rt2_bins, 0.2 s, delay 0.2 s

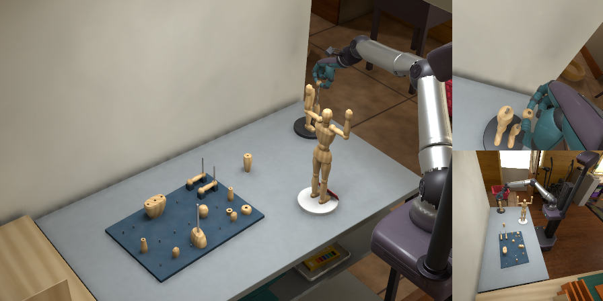R 759 -234 180, 5 31 -95, 98 -20 -1, 7, tips 17 31 106, 18 62 108, 6 44 68, -10 41 60, -21 40 55. Base. Camera -703 1328 1517, 62 -49 -61, -62 -79 0

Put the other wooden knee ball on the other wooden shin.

0 128 128 112 128 128 128 242 128 128 128 128 128 128 128 128 128 128 128 128 128 128 128 128 128 128
